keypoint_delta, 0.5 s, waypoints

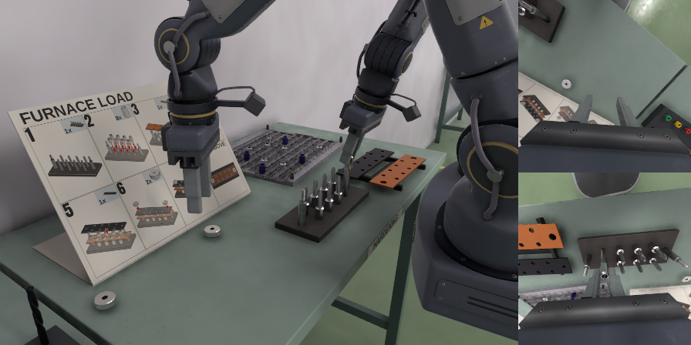R 191 307 813, -23 96 16, -58 0 -81, 16. L -92 272 549, 0 100 0, -13 0 -99, 44. Base. Camera 418, 0 39 92, 100 1 0

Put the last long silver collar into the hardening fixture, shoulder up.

R500533503490499487508499513 L500500500 B500500500
